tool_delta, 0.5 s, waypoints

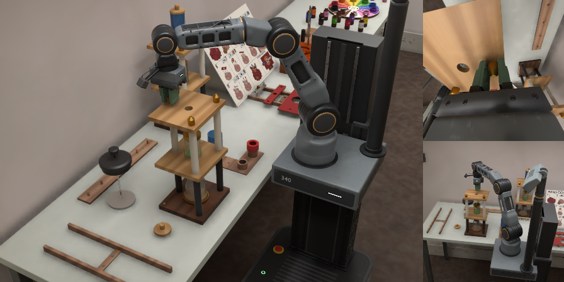R -146 800 1397, 2 100 1, -87 1 50, 19. Base. Camera 2006, -1 57 82, 100 3 0

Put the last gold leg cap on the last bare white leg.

R504491511498503500481 B500500500
